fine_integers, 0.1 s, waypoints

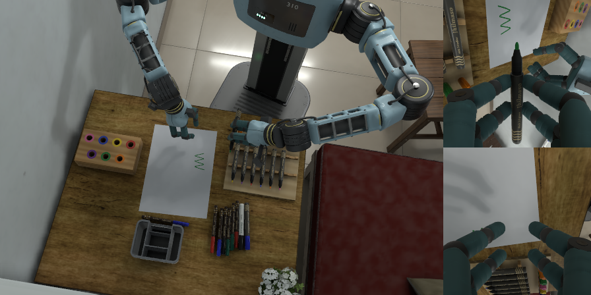R 502 -111 81, -6 26 -96, -99 -16 1, 25, tips 18 -21 131, 19 21 131, -19 21 131, -19 -21 131. L 481 36 153, -1 -73 -68, 33 -65 69, 6, tips 19 11 130, 19 -12 130, -19 -11 130, -19 11 130. Base. Camera 957 171 1235, -36 -13 -93, -44 90 4
50181,-11077,8116,-22549,19142,3200,2529,1850,-2080,13117,1857,2070,13103,-1857,2091,13087,-1857,-2102,13091,48055,3640,15304,22984,3837,-1849,636,1864,1089,12956,1857,-1167,13023,-1857,-1145,13034,-1857,1121,13025,0,0,0

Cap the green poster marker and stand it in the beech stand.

46377,-3089,9614,-21661,17059,5932,2539,1856,-2143,13178,1857,2141,13176,-1857,2203,13075,-1857,-2029,13134,47436,8613,17243,23340,986,343,0,1868,-2425,10442,1857,3782,7362,-1857,3738,7446,-1857,-3780,7629,-25,-28,0
